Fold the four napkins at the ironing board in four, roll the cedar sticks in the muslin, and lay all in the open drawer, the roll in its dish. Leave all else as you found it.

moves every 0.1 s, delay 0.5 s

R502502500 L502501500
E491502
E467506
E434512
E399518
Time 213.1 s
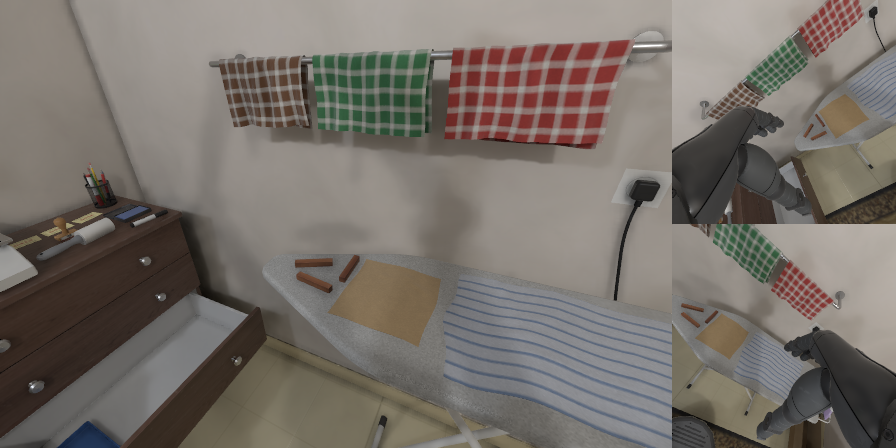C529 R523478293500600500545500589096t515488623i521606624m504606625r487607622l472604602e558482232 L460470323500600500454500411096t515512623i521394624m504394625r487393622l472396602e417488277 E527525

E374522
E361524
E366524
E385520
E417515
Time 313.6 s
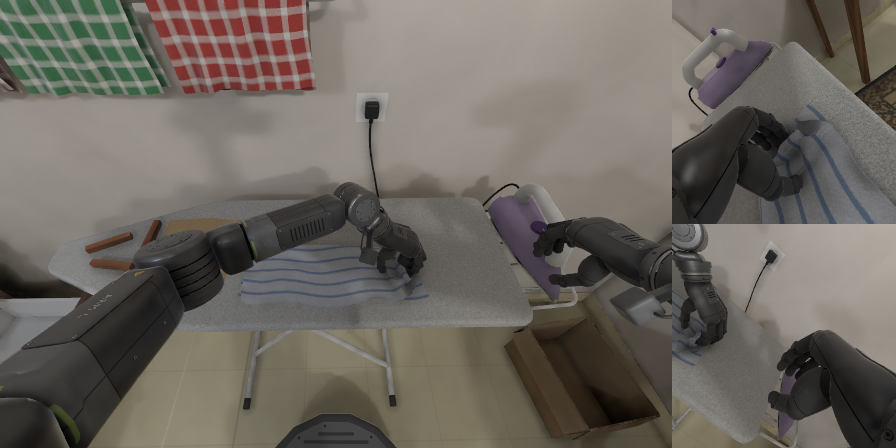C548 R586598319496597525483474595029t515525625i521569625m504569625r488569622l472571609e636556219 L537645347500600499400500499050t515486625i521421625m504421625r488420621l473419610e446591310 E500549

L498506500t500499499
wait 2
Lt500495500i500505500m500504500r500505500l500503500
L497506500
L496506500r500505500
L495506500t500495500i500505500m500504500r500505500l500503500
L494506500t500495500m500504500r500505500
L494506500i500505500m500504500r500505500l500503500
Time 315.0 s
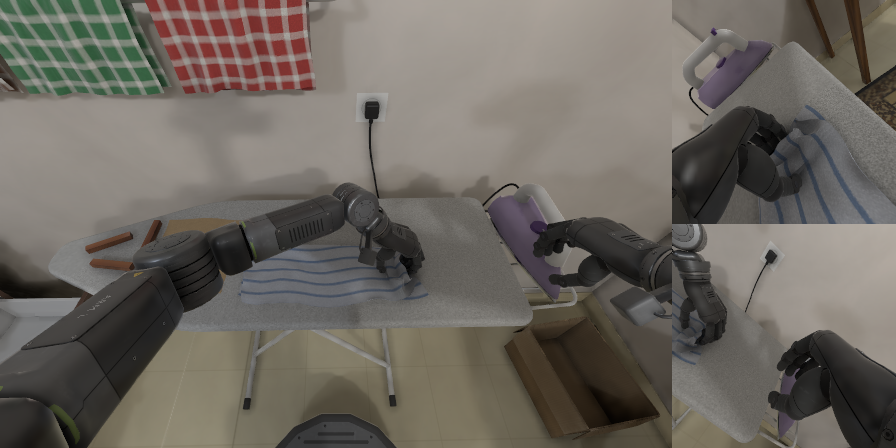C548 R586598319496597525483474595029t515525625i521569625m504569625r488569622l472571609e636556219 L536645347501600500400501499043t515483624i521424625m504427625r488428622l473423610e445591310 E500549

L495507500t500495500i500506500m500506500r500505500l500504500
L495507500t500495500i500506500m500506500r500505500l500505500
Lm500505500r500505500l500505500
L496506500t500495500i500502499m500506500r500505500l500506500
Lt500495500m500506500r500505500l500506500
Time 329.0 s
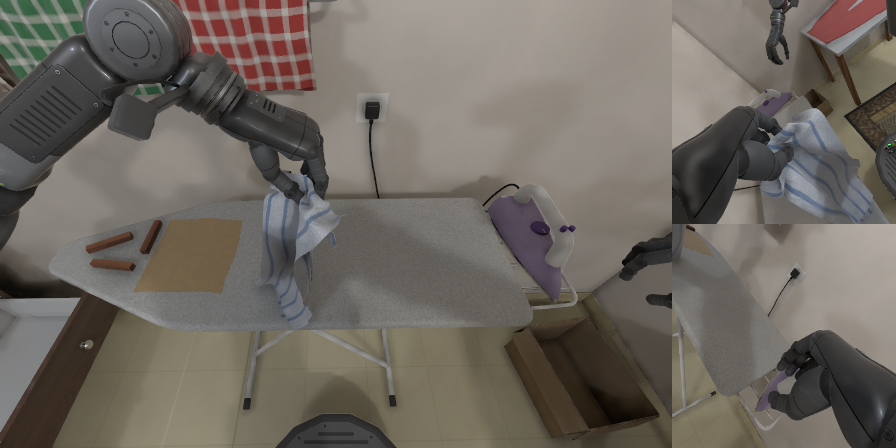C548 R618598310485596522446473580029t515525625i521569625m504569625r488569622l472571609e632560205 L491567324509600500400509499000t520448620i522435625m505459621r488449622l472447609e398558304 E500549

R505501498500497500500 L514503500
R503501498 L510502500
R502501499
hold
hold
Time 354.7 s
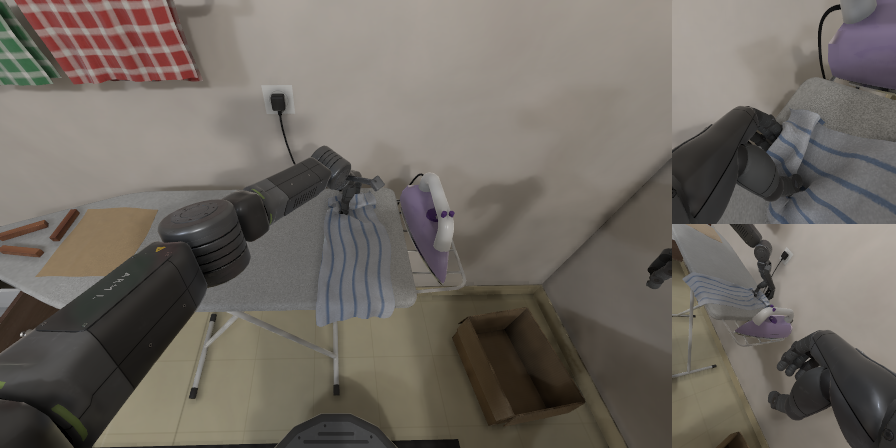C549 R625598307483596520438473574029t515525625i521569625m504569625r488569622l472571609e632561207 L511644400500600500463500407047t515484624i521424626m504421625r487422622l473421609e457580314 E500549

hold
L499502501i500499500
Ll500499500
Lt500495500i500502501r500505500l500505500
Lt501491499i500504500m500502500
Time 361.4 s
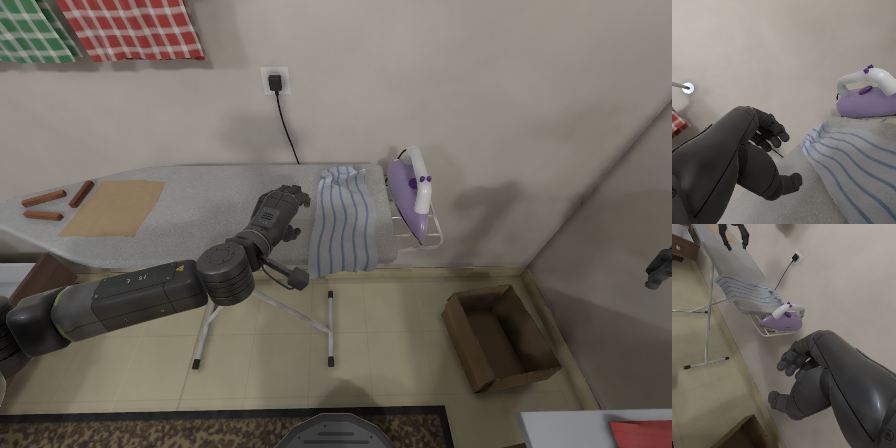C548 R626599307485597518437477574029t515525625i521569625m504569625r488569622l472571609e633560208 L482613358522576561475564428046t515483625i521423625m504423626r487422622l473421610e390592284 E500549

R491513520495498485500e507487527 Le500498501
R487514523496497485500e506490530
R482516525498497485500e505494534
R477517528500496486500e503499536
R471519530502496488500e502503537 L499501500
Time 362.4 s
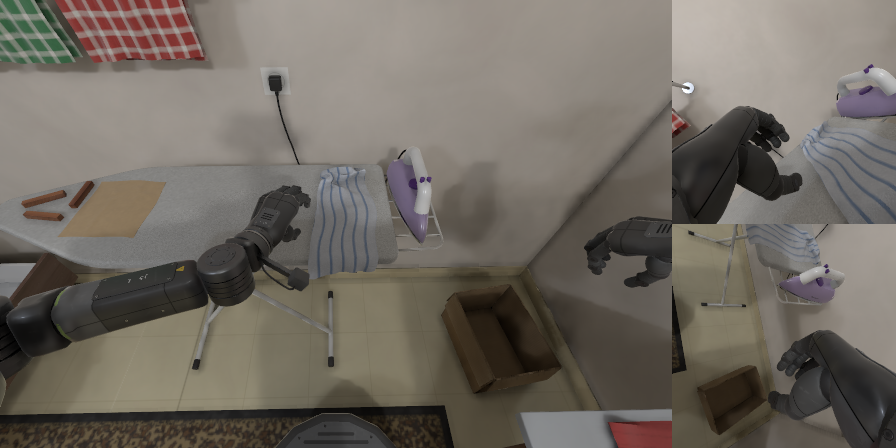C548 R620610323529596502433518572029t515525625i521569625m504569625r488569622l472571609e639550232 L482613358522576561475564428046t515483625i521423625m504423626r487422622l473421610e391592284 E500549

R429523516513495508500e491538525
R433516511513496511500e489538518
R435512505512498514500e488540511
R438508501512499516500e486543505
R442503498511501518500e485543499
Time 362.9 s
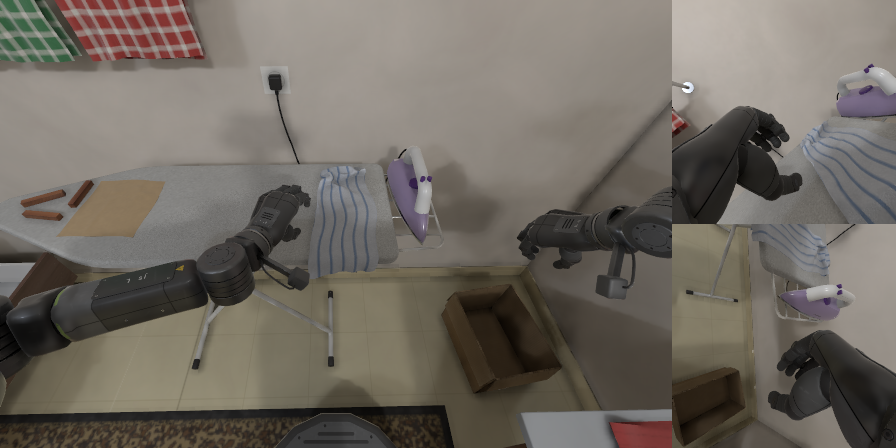C549 R599620337538591516429518568029t515525625i521569625m504569625r488569622l472571609e639557250 L482613358522577561475564428046t515483625i521423625m504423626r487422622l473421610e391592283 E500549

R448498495511502519500e484542493
R456495493510504520500e482540488
R463492492509505520500e482538483
R471490492508507519500e482534480
R478489492508507518500
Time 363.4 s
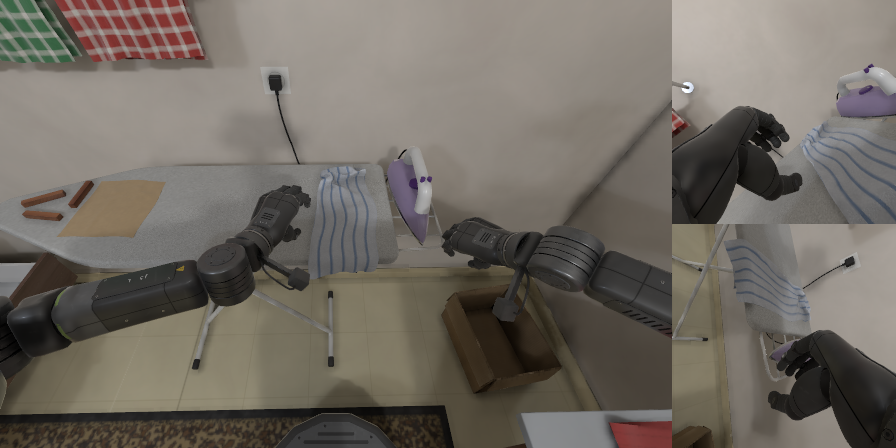C549 R565628343517591537425488565029t515525625i521569625m504569625r488569622l472571609e633578259 L482613358522577561475564428046t515483625i521423625m504423626r487422622l473421610e391592283 E500549

R485489492507508516500
R491489493506508514500
R495490493505508513500e485519477
R499492494505507511500e488514479
R502494494504507509500e489511480
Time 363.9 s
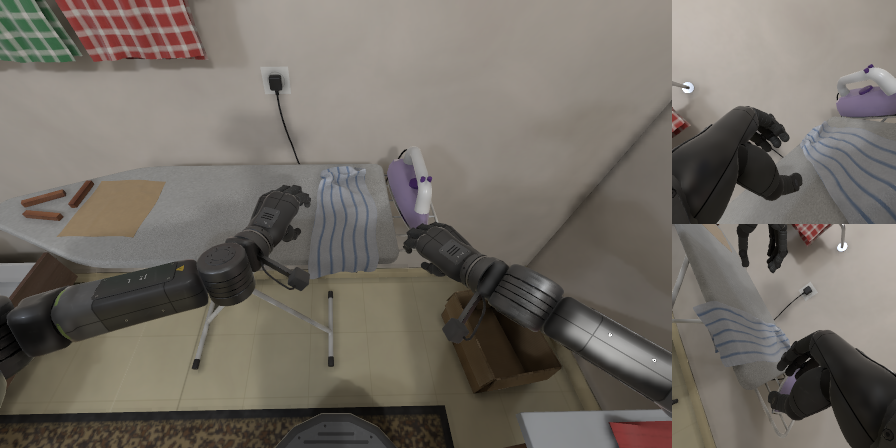C549 R542624341490586551440454565029t515525625i521569625m504569625r488569622l472571609e624599252 L482613358522577561475564428046t515483625i521423625m504423626r487422622l473421610e391592283 E500549

R503495495503506508500
R503496496502505506500
R503498497502504504500
R502499498
R501500499501501501500
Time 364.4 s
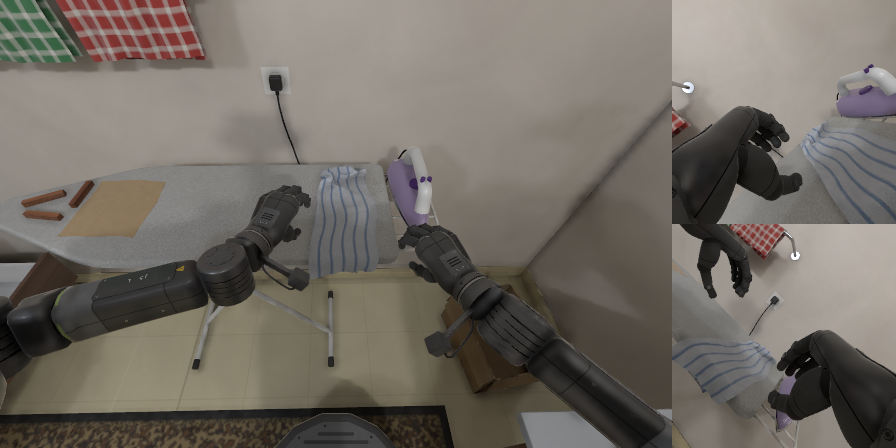C548 R538618338477576561463435566029t515525625i521569625m504569625r488569622l472571609e615610240 L483613358522577561475564428046t515483625i521423625m504423626r487422622l473421610e391592284 E500549

hold
R500501500
hold
hold
R497504499501500501500t500496500i500505500m500504500r500505500l500505500 L499503494502500499500t500504500i500496500m500496500r500496500l500496500
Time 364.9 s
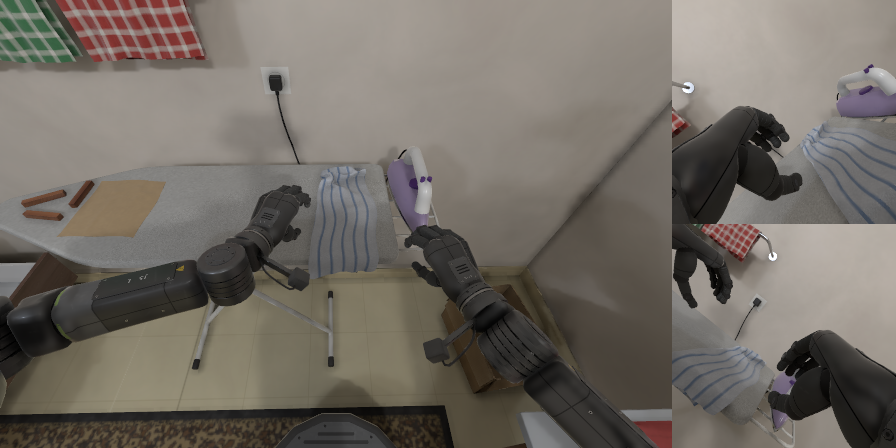C548 R539616336475571566475430566029t515525625i521569625m504569625r488569622l472571609e610615232 L483613358522576561475564428046t515483625i521423625m504423626r487422622l473421610e391592284 E500549

R495507497503500502500t500490500i500510500m500510500r500510500l500510500 L498506487505500498500
R492511495505500502500t500488500i500512500m500512500r500512500l501509500 L497511478508500497500t500504500
R490514494507500503500 L497514473510500497500
R488519495509500503500l500504500 L497519470512500496500e496519471
R488523495510500504500 L498523472513500495500e498519471
R489526497510500504500 L499527475514500495500e502519473
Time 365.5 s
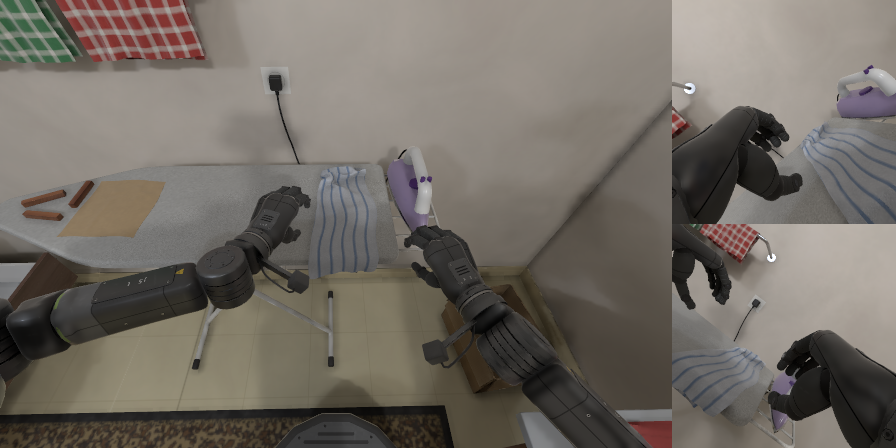C549 R538616335475570567476428565033t515523625i521571625m504571625r488572622l472574609e609615230 L482614356522575562475566429049t515485625i521421625m504421626r487421622l473418610e391592283 E500549

R491528498510500504500 L500529480514500495500
R492531499512500504500 L501531484514500495500
R493533500513500505500 L502534486514500496500
R494537501513500505500e438506499 L504539488514500496500
R494538501513500505500e456506510 L506542490514500495500
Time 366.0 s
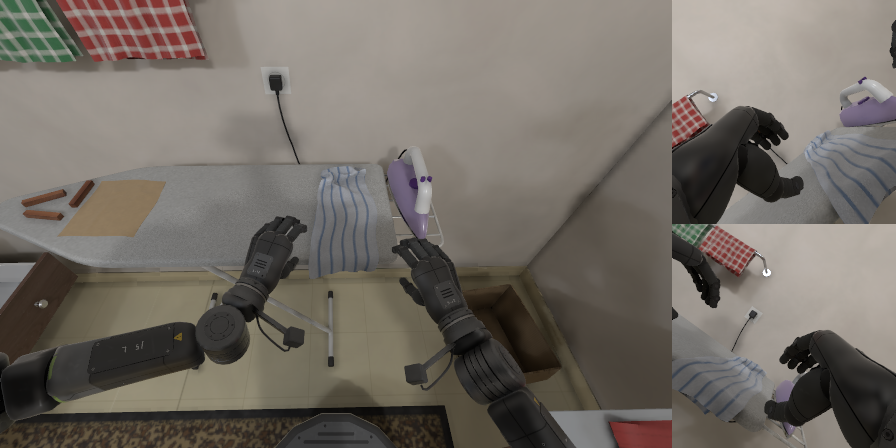C548 R533624334471558576480418554054t515512625i521581625m504582625r488582622l472583609e593623218 L481621344527560575480580443054t515488625i521419625m504419626r487419622l473417610e389601270 E500549

R495538502513500505500e477507518 L508542493512501495500
R497534503512500504500e496507522 L507538495511500496500
R499529503509500503500e505506521 L506532497509500497500
R500522502506500502500e508505517 L505525498506500498500
R501513502 L503514501503500499500
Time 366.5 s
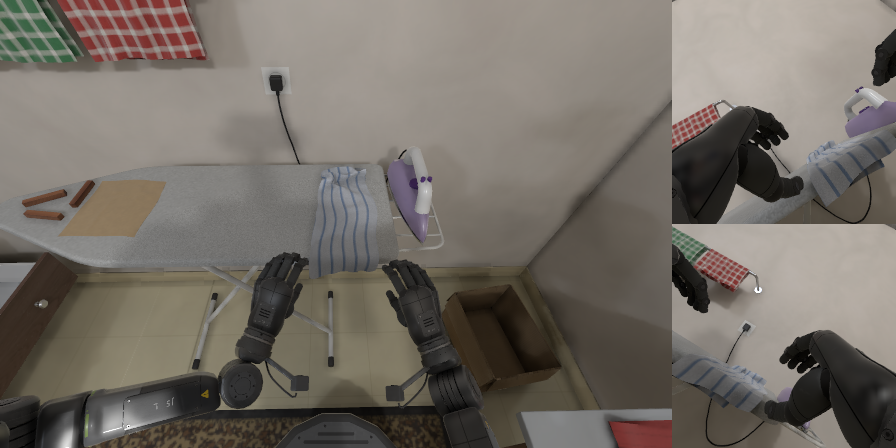C548 R530639333468538587487408536054t515512625i521581625m504582625r488582622l472583609e561628210 L482637336531537588487593465054t515488625i521419625m504419626r487419622l473417610e395612261 E500549

R500506501
L500502501
hold
hold
hold
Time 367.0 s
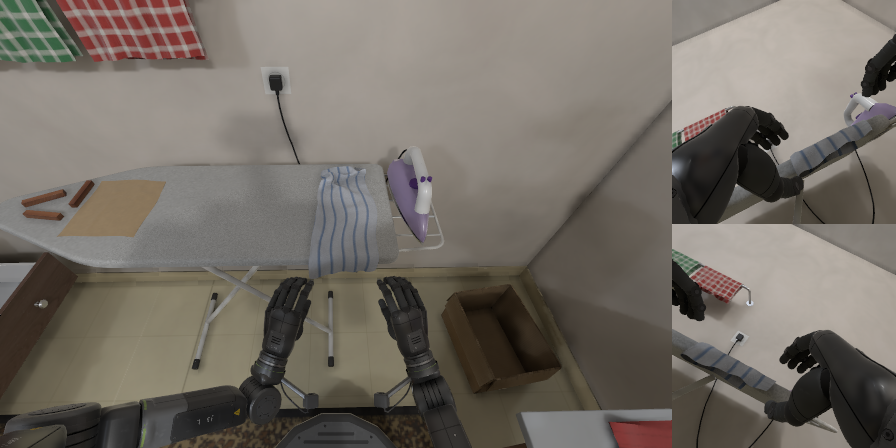C548 R528652334466521592493402520054t515512625i521581625m504582625r488582622l472583609e555631219 L485652334533521592493598480054t515488625i521419625m504419626r487419622l473417610e409621261 E500549

hold
R501502502 L501503502
hold
L501502502
hold
R501502500
hold
L501502502t500505500i500495500m500495500r500495500l500495500
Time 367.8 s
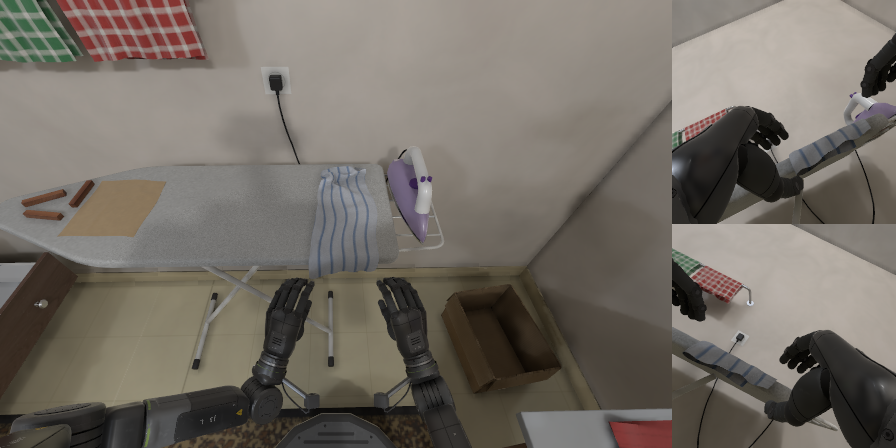C548 R528653334466521592493402520054t515512625i521581625m504582625r488582622l472583609e556632220 L485653334533521592493598480054t515488625i521419625m504419626r487419622l473417610e410622262 E500549

L503501503t500509500i500492500m500491500r500491500l500492499
L505501504t500508500
L507501505l500497499
L508501506
L508500507i500499500
L507500507
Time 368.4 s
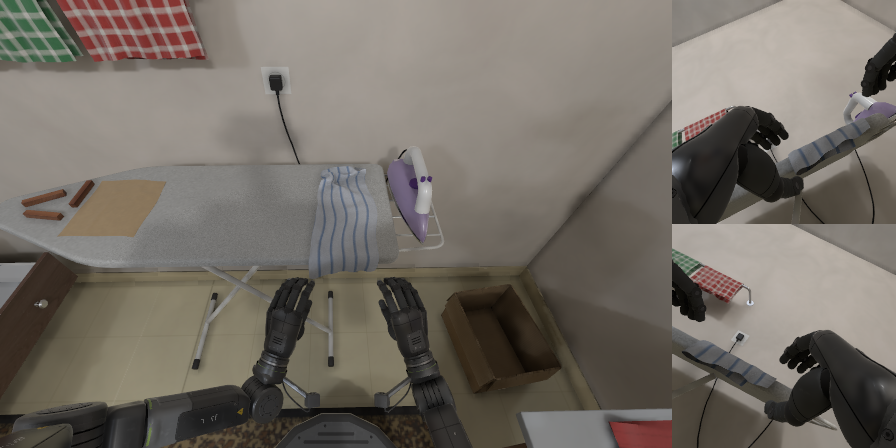C548 R528653334466521592493402520054t515512625i521581625m504582625r488582622l472583609e556632220 L486653334533521592493598481055t515488625i521418625m504418626r487418622l473415610e411622262 E500549

L506501505
L504501503500500501500
hold
hold
L500502501
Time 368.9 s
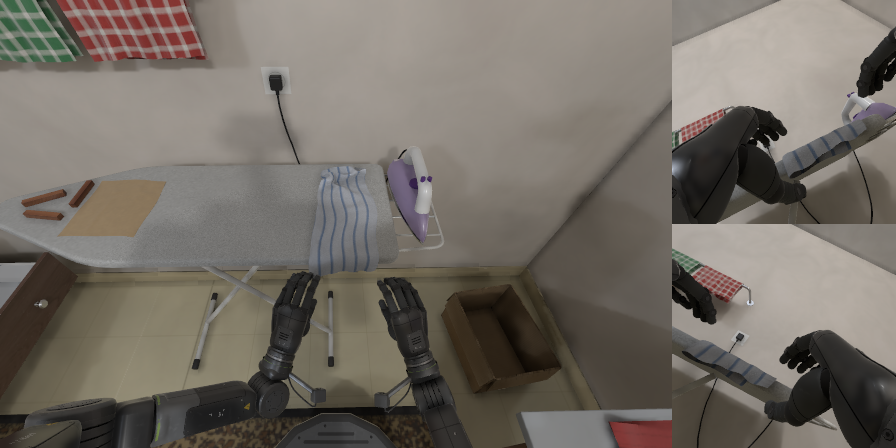C548 R528653334466521592493402520054t515512625i521581625m504582625r488582622l472583609e556632220 L489652337533521592493598480071t515496625i521411625m504410626r487410622l473409609e413623263 E500549

hold
hold
L501501503
L502501505
L503502507
L503502507
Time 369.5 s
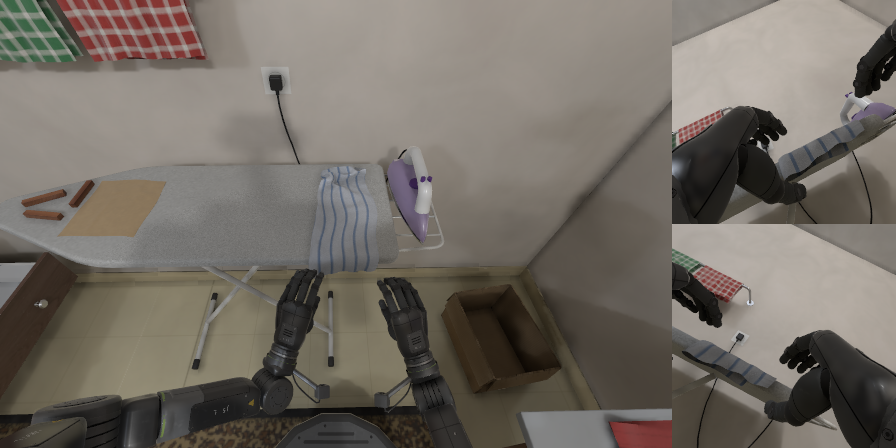C548 R528653334466521592493402520054t515512625i521581625m504582625r488582622l472583609e556632220 L490652338533521592493598481071t515496625i521410625m504410626r487410622l473409609e414623264 E500549

L503502507
L503501506
L503501506
L502501506
L502502507
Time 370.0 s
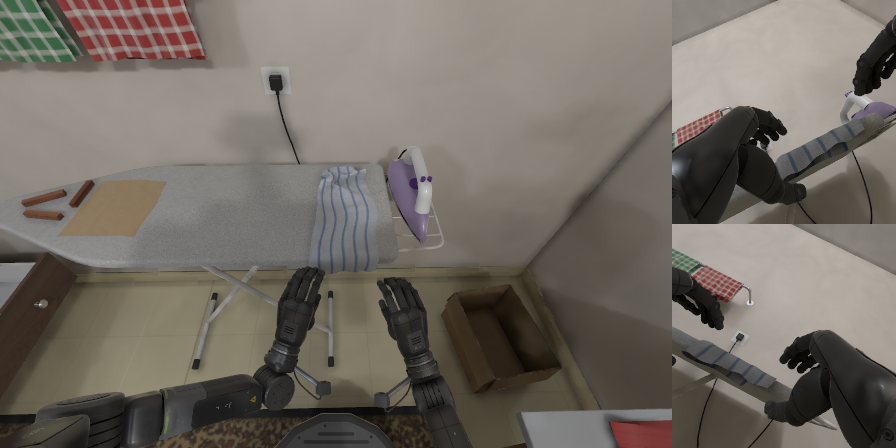C548 R528653334466521592493402520054t515512625i521581625m504582625r488582622l472583609e556632220 L491652340533521592493598481071t515496625i521410625m504410626r487410622l473409609e415623265 E500549

L502502507
L503501506
L503501506
L503502506
L502502506
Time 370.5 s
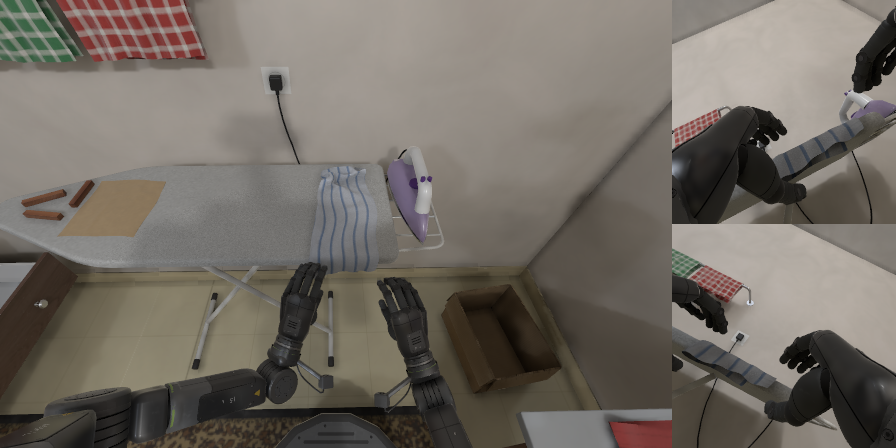C548 R528653334466521592493402520054t515512625i521581625m504582625r488582622l472583609e556632220 L492652343533521592493598481071t515496625i521410625m504410626r487410622l473409609e417623266 E500549

L502502506
L502501507
L503501507
L503501506
L503502506
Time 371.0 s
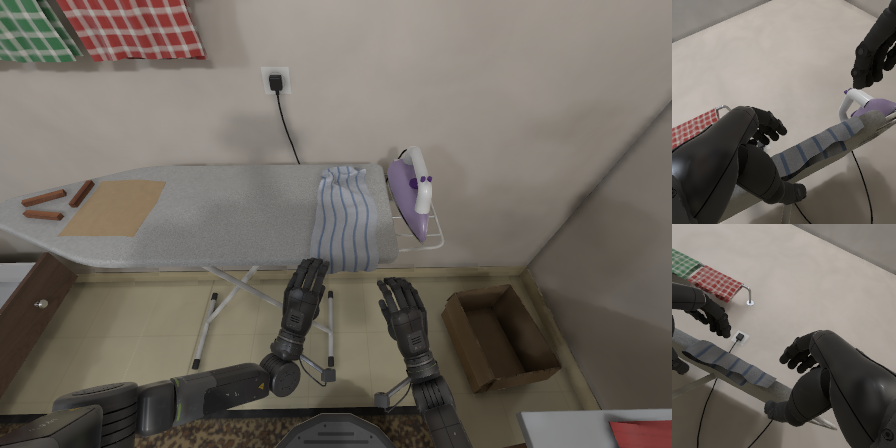C548 R528653334466521592493402520054t515512625i521581625m504582625r488582622l472583609e556632220 L493652345533521592493598481071t515496625i521410625m504410626r487410622l473409609e419623268 E500549

L502502506
L502501506
L502501506
L503501507
L503502507
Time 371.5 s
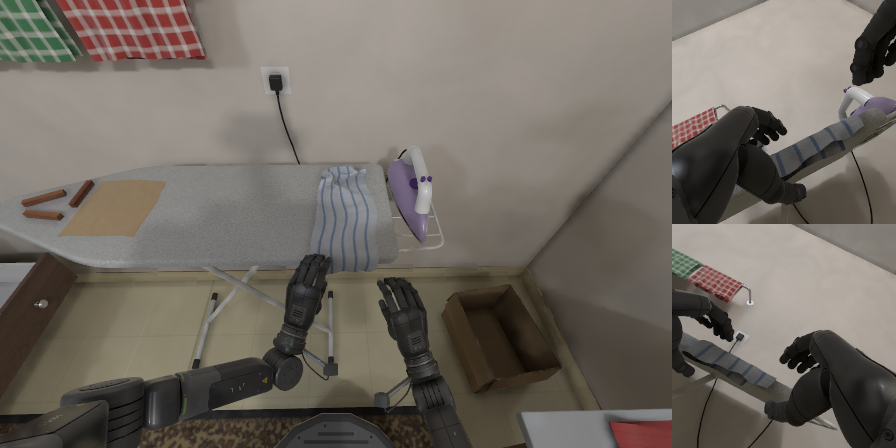C548 R528653334466521592493402520054t515512625i521581625m504582625r488582622l472583609e556632220 L495652348533521592493598480071t515496625i521410625m504410626r487410622l473409609e420623270 E500549

L502502506
L502501506
L503501506
L503501506
L502502506
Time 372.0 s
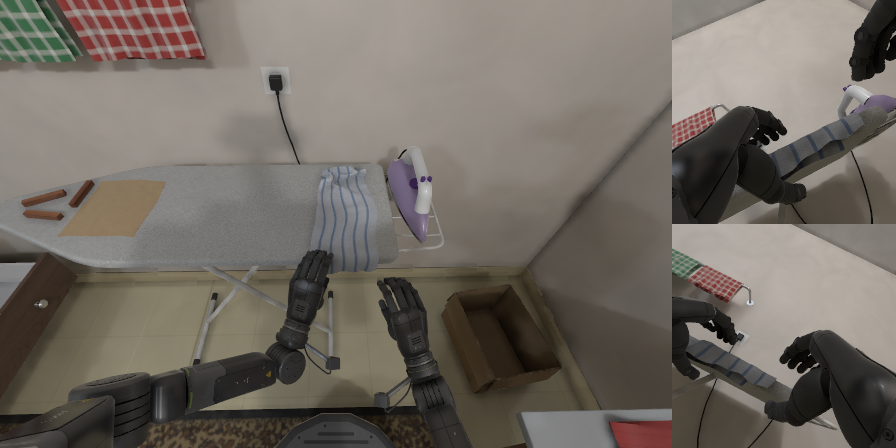C548 R528653334466521592493402520054t515512625i521581625m504582625r488582622l472583609e556632220 L496652351533521592493598481071t515496625i521410625m504410626r487410622l473409609e422623271 E500549

L502502506
L502502506
L503501506
L502501507
L503501507
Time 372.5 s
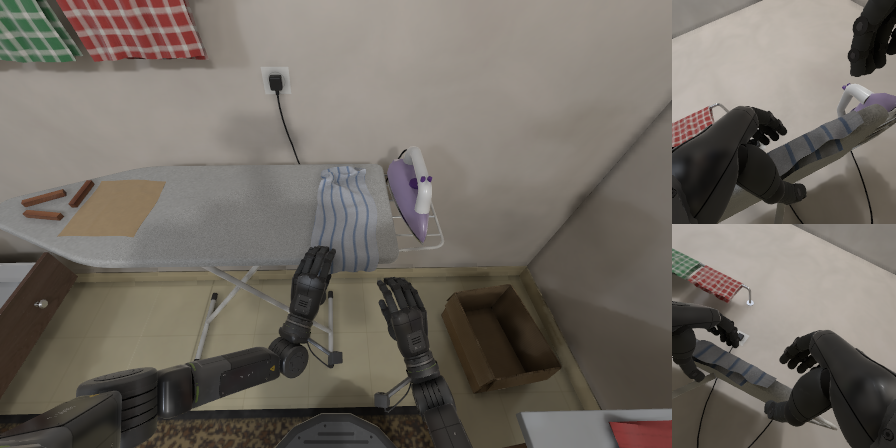C548 R528653334466521592493402520054t515512625i521581625m504582625r488582622l472583609e556632220 L497652354533521592493598481071t515496625i521410625m504410626r487410622l473409609e424623273 E500549

L502502506
L502502506
L502502506
L503501506500500499500
L503501506
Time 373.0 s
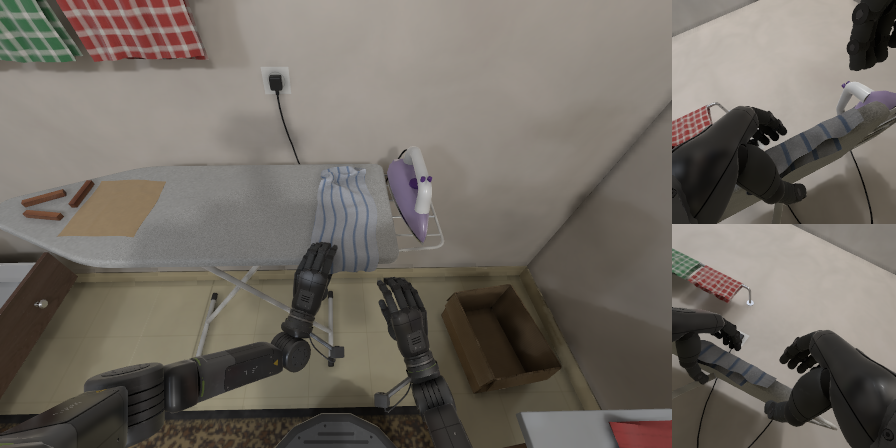C548 R528653334466521592493402520054t515512625i521581625m504582625r488582622l472583609e556632220 L498652357533521592493598480071t515496625i521410625m504410626r487410622l473409609e426623274 E500549

L502501506
L502502507
L502502507
L503501506
L502502505
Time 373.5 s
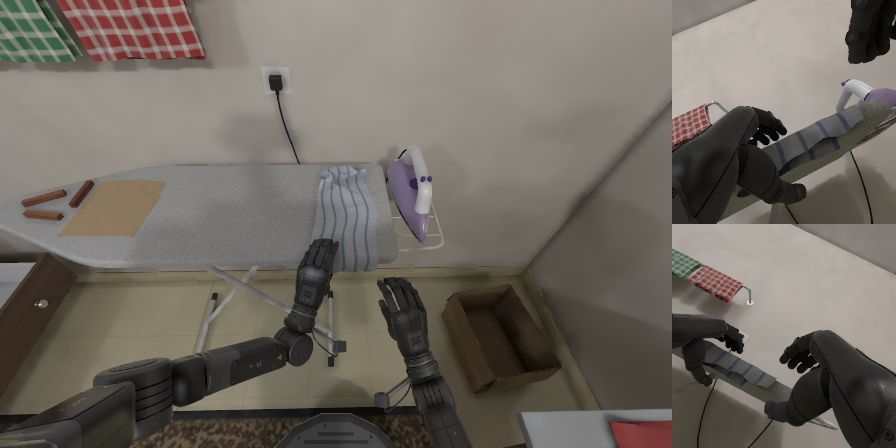C548 R528653334466521592493402520054t515512625i521581625m504582625r488582622l472583609e556632220 L499652360533521592493598481071t515496625i521410625m504410626r487410622l473409609e429622276 E500549

L501504504
L501506502
L501507501
L500507500
L500507500
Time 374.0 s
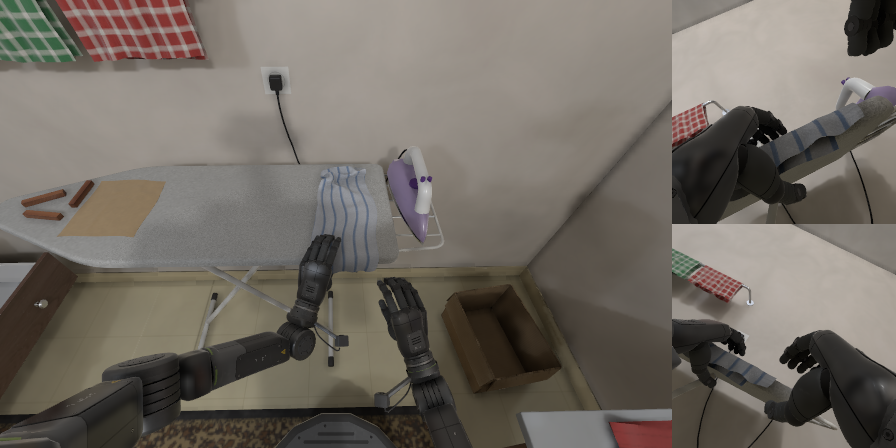C548 R528653334466521592493402520054t515512625i521581625m504582625r488582622l472583609e556632220 L500652363533520592493598481071t515496625i521410625m504410626r487410622l473409609e431622278 E500549

L500507500
hold
hold
hold
hold
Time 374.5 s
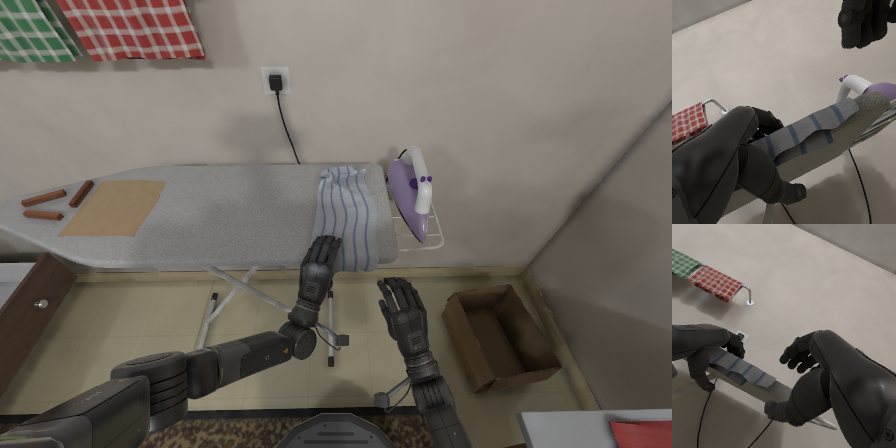C548 R528653334466521592493402520054t515512625i521581625m504582625r488582622l472583609e556632220 L500654363533520592493598481071t515496625i521410625m504410626r487410622l473409609e434622278 E500549

L500502501
L500503501
hold
L500503500
L500503500l500499500
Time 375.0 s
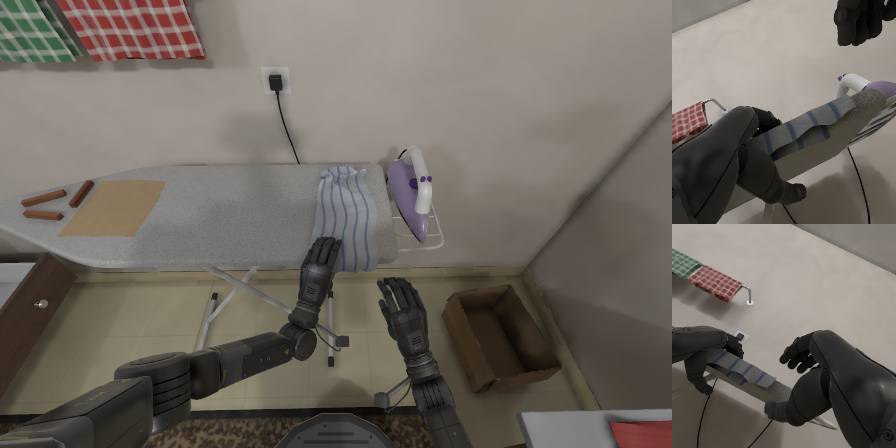C548 R528653334466521592493402520054t515512625i521581625m504582625r488582622l472583609e556632220 L501655363533521592493598481071t515496625i521410625m504410626r487410622l473409609e435622278 E500549

L500504500
hold
hold
L500502501
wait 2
Ll500501500
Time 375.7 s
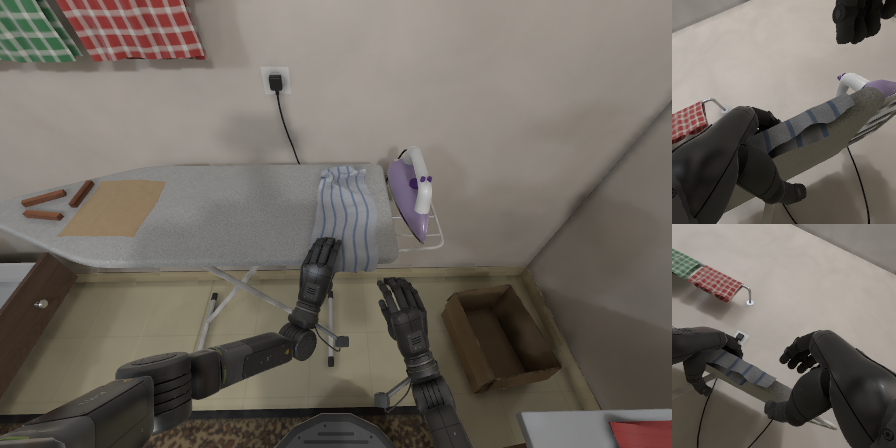C548 R528653334466521592493402520054t515512625i521581625m504582625r488582622l472583609e556632220 L501656364533521592493598480071t515496625i521410625m504410626r487410622l472408608e435623278 E500549

L499502500
L498503500l500501500
L496502499l500502501
L495502499l501503501
L494503499l500502501
L493503499l499500500
L493503498l500501500
L493502498l500500499
L494502499l500501500
L493502499
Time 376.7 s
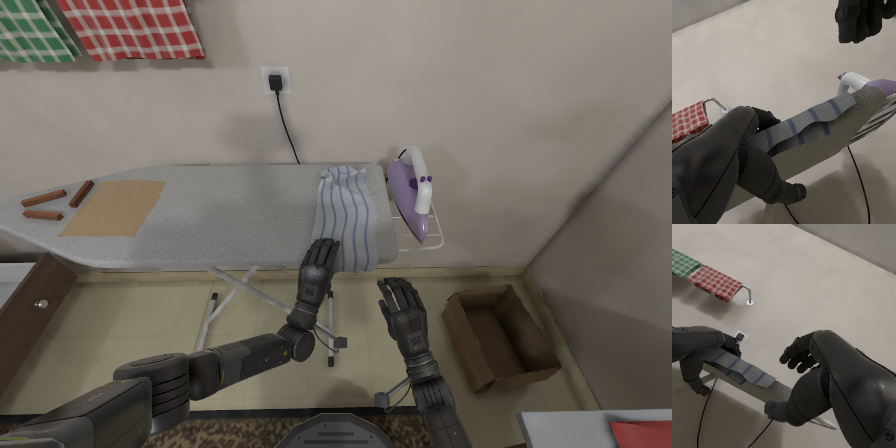C548 R528653334466521592493402520054t515512625i521581625m504582625r488582622l472583609e556632220 L499656363533521592493598480072t515496625i521410625m504410626r487410622l473409609e434623278 E500549

L493502499m500502500l500500501
L494502498i500502501
L495502499
L495503499m500502499l500499500
L495503499l499498499
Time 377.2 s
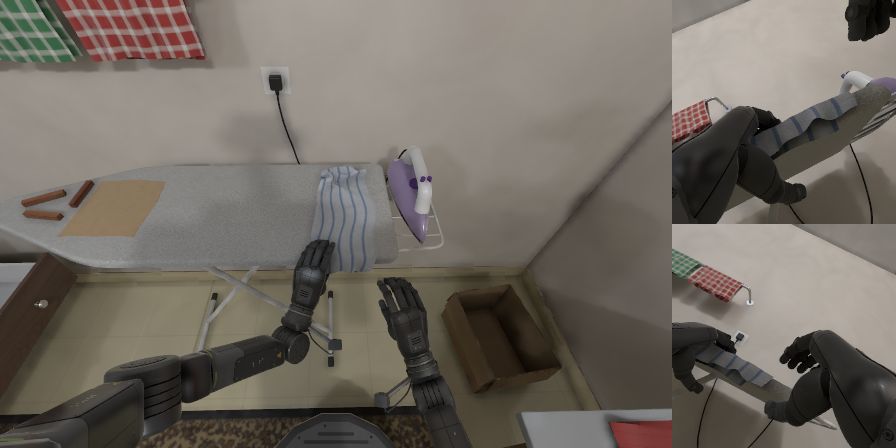C548 R528653334466521592493402520054t515512625i521581625m504582625r488582622l472583609e556632220 L496657362533521592493598480072t515496625i521409625m504409626r487410622l473410608e432623277 E500549

L496503499
L497503500i499502500
Li499502499
L499503501500499499500
Lm499501500l498497499
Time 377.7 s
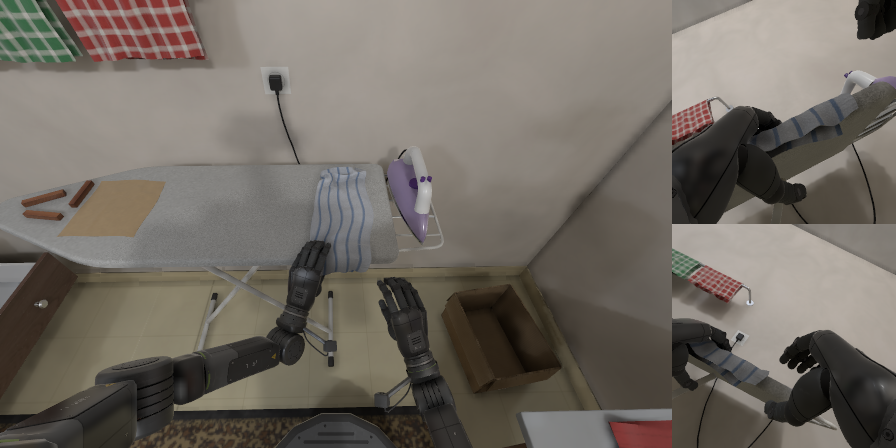C548 R528653334466521592493402520054t515512625i521581625m504582625r488582622l472583609e556632220 L494656361533521592493598481072t515496625i521410626m504410626r487409622l473409609e429622277 E500549

Li500502500
L498502500l498497499
L499498499l498498499
L499495497m500501501
L499493494i501500501l500499500
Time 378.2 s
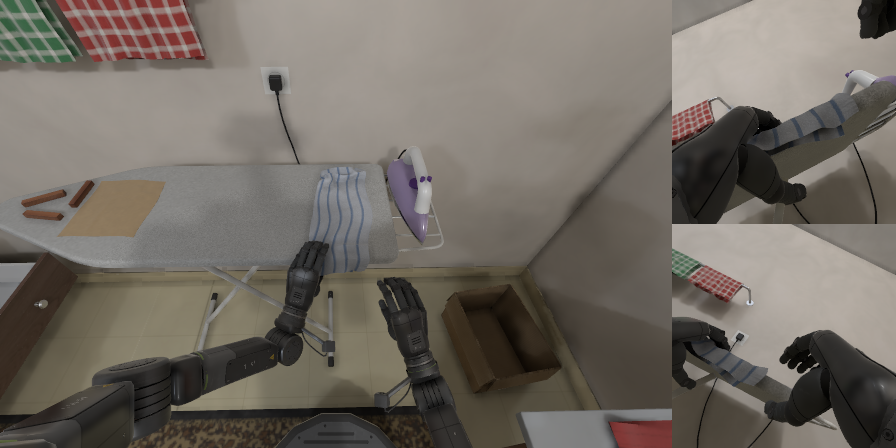C548 R528653334466521592493402520054t515512625i521581625m504582625r488582622l472583609e556632220 L493656361532521592493598481071t515496625i520410625m504410625r487409622l473410609e428622276 E500549

L498494490i501499500m501499500l500499500
L495496485
L492498481i500499500
L489499478
L489500476
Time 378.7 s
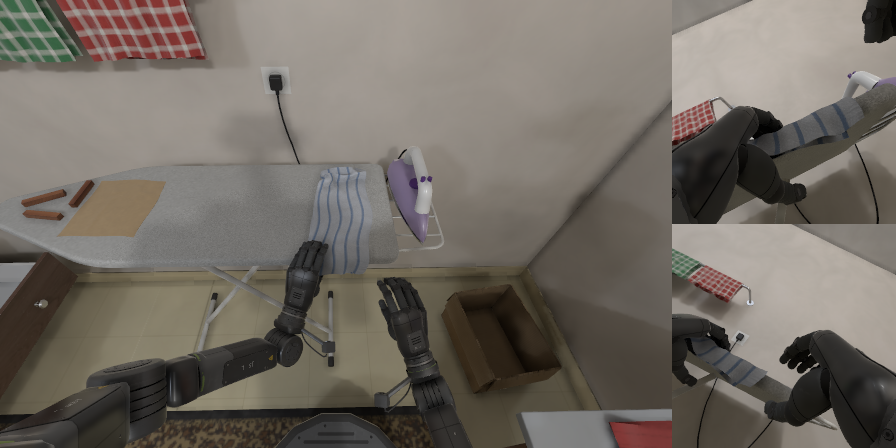C548 R528653334466521592493402520054t515512625i521581625m504582625r488582622l472583609e556632220 L493655360532521592494598480070t515496625i521412625m503411625r487409622l472409609e427622276 E500549

L490501477l500499500
L491502479
L492503481
L493504483
L495505487
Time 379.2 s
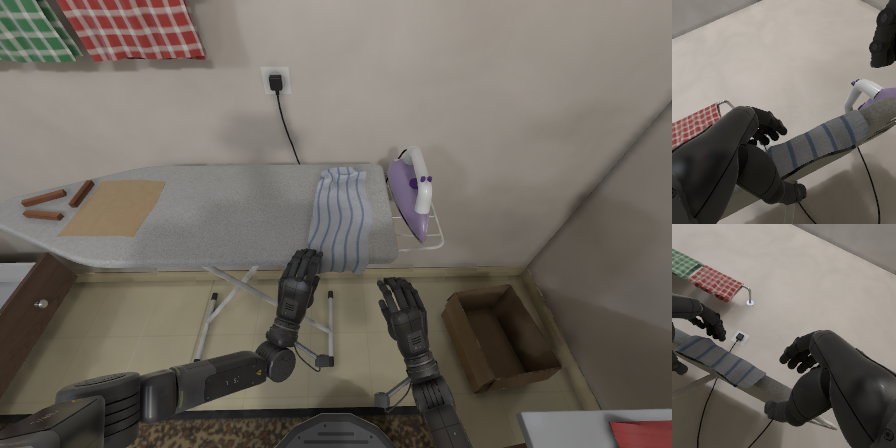C548 R528653334466521592493402520054t515512625i521581625m504582625r488582622l472583609e556632220 L489653351532521592494598480071t515496625i521410626m504410625r487409622l472409609e419622271 E500549

L496504491
L498503496
hold
hold
hold
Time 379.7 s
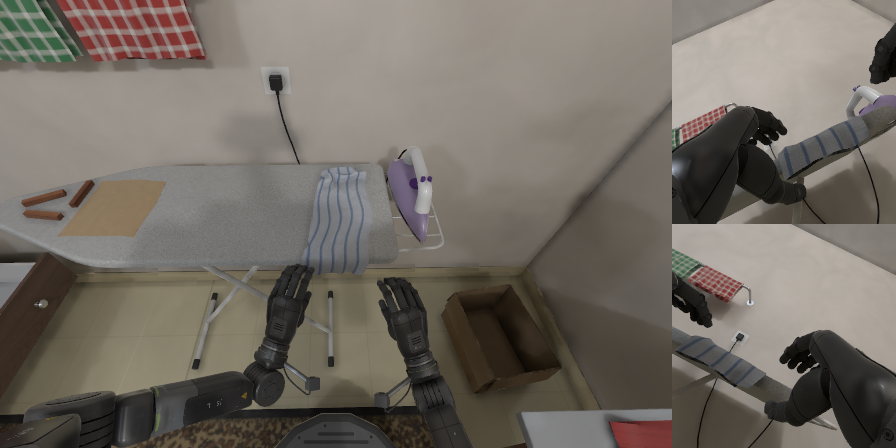C548 R528653334466521592493402520054t515512625i521581625m504582625r488582622l472583609e556632220 L485653341532520592494598481071t515496625i521410626m504410625r487409622l472408608e412622265 E500549

R500502501
R497502503500499501500t500494500i500505500m500505500r500506500l500506500
R494502505t500491500i500509500m500509500r500509500l500508499e505501504 L501502503499501500500
R490502507500499500500m500508500e508501507 L501502505499502500500
R488502508500498500500e509502509 L500501506500502500500
R485501510e506502511 L500501506500502500500
R484503511500498500500e501502512 L500502506500502500500
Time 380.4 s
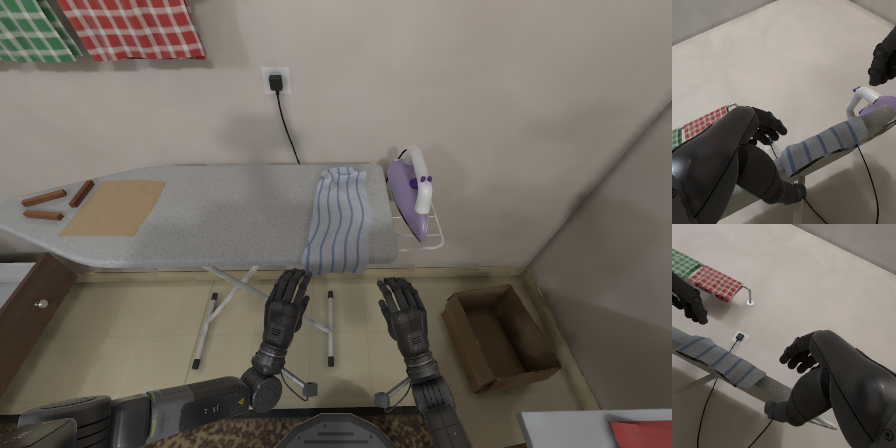C548 R528653334466521592493402520054t515512625i521581625m504582625r488582622l472584609e556632220 L484654339532520592494598481071t515496625i521410626m504410625r487409622l472408608e411622263 E500549

R482502511500497500500 L501502507500502500500
R482502511500497500500 L501502507500503500500
R482502511500497500500 L501501507
R483503511 L500501506500502501500
R484502510500498500500 L501501506500502501500
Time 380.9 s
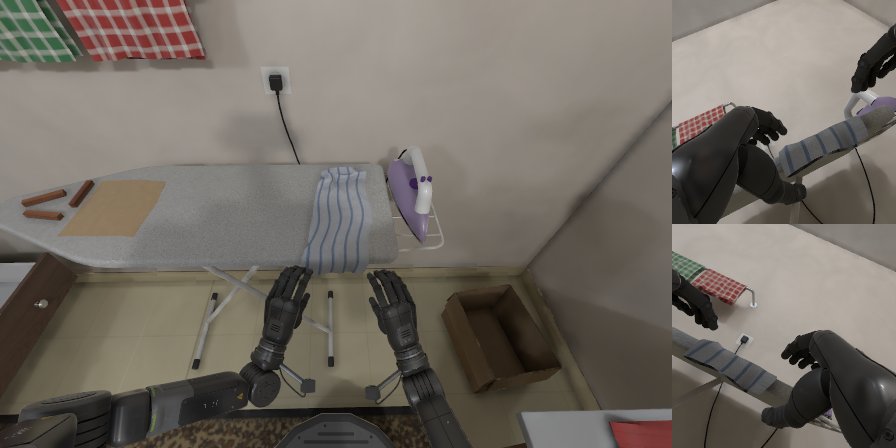C548 R522653338464521591493402519072t515503625i521590625m504590625r488591622l472591608e559633225 L484654341535521591493598480071t515496625i521410626m504410625r487409622l472408608e411621265 E500549

R486502508500498500500 L501502506500502500500
R489502507500498500500 L501502504500502500500
R492502505 L501501502
R496501503 L500501501
hold
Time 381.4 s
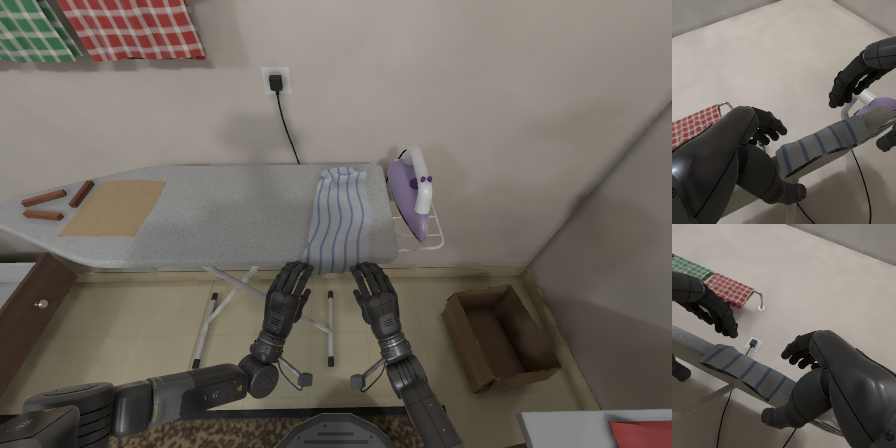C548 R513653343460520589492402519072t515503625i521590625m504590625r488591622l472591608e556634232 L484654344539521590492598481071t515496625i521410626m504410625r487409622l472408608e411620267 E500549

hold
hold
L501502501
hold
R501502500
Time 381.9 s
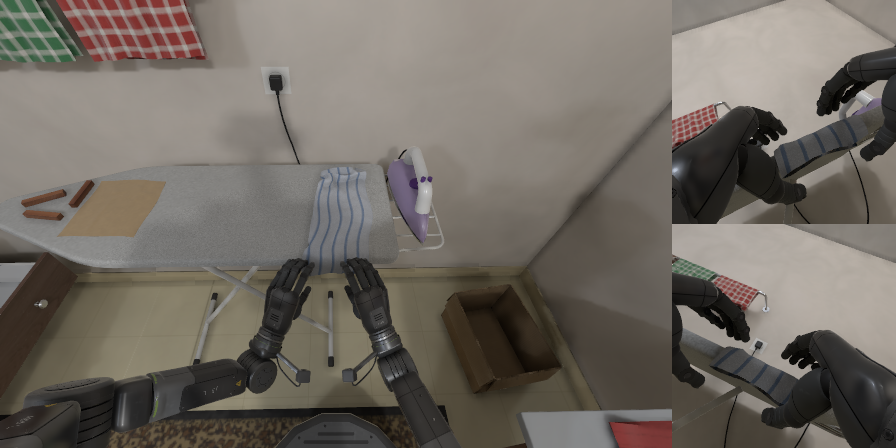C548 R508654346458520588492402519072t515503625i521590625m504590625r488591622l472591608e554634236 L484654345541521589492598481071t515496625i521410626m504410625r487409622l472408608e412620269 E500549

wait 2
R501501501 L500501501
R501501504 L500501504
R501501506 L501501506
R500502507 L501501507
R500501507 L501501506
R500501507 L500501506
R501501506 L500501506
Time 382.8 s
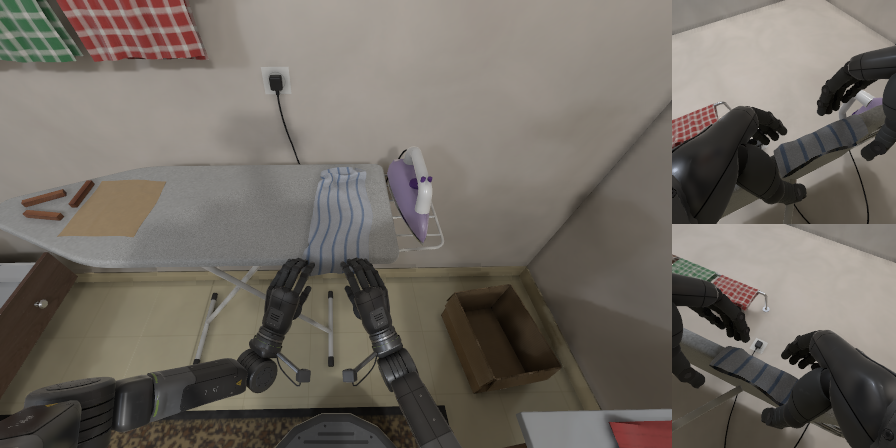C548 R509654346458520588492402519072t515503625i521590625m504590625r488591622l472591608e554634236 L484654346541521589492598481071t515496625i521410626m504410625r487409622l472408608e412620269 E500549

R501501506 L500501507
R501501506 L501502506
R501501507 L501502506
R500501507 L501501506
R500502506 L500501507
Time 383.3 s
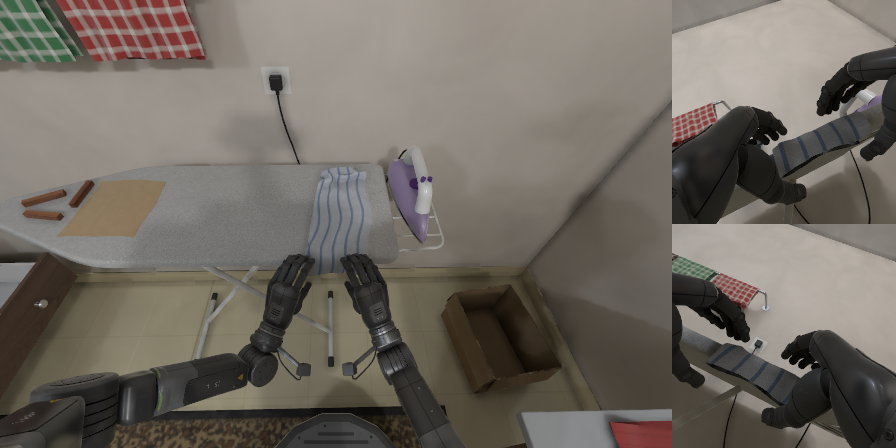C548 R508654349458520588492402519072t515503625i521590625m504590625r488591622l472591608e553634239 L484654349540521589491598481071t515496625i521410626m504410625r487409622l472408608e413619270 E500549

R500502506e505500505 L500501507
R501501506 L501501506
R501501506500500499500 L501501506
R501502506 L501501506
R500501506 L500501506
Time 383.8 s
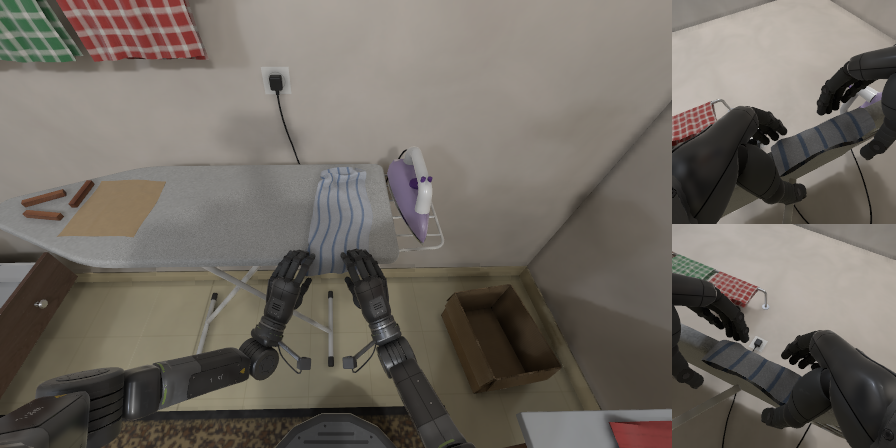C548 R508653352458520588492402519072t515503625i521590625m504590625r488591622l472591608e553634242 L485654352541521589491598481071t515496625i521410626m504410625r487409622l472408608e414619272 E500549

R500501506e505499507 L500501506
R500501506 L500501506
R501502506 L501501506
R501501505 L501500505
R500498504 L501498503
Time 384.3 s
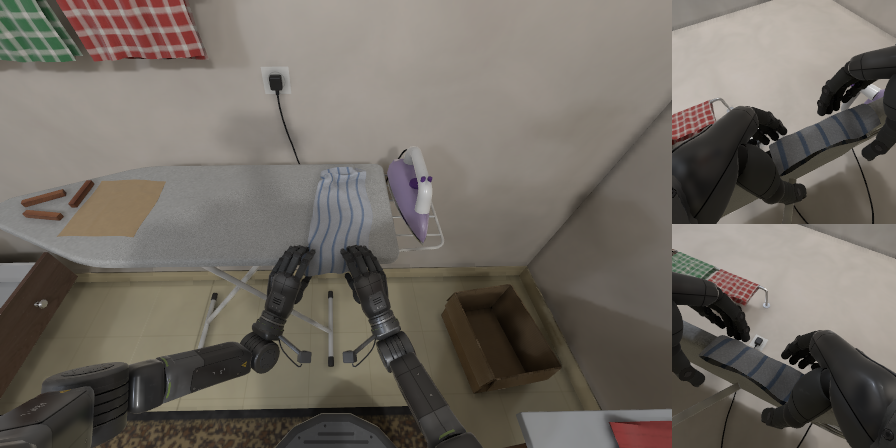C548 R509654355458521588491402519072t515503625i521590625m504590625r488591622l472591608e554634245 L485654355541521589491598481071t515496625i521410626m504410625r487409622l472408608e415619273 E500549

R500497502 L500496502
R500495501 L500495501
R501495500 L500495501500501500500
R501495500 L501495500
R501495500 L501495500
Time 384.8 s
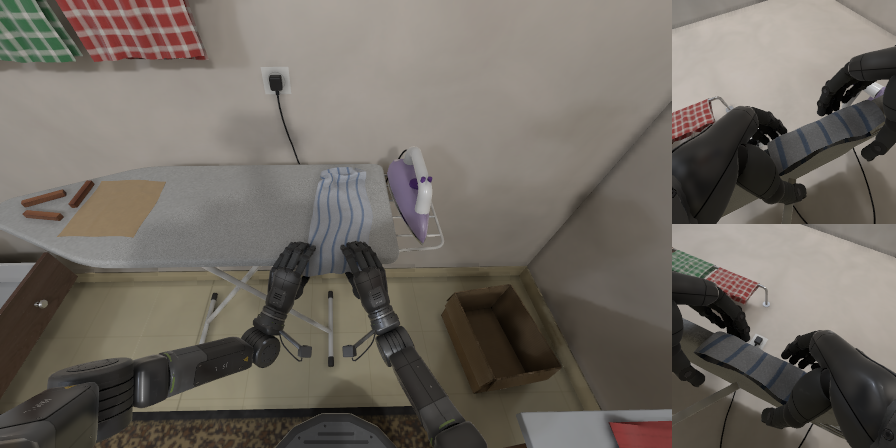C548 R508654358458521588491402519072t515503625i521590625m504590625r488591622l472591608e555633248 L484653358541521589492598481071t515496625i521410626m504410625r487409622l472408608e416619275 E500549

R500495500 L500495500
R500495499 L500495500
R500495499 L500495499
R500496498 L501496498
R500497496 L501498496
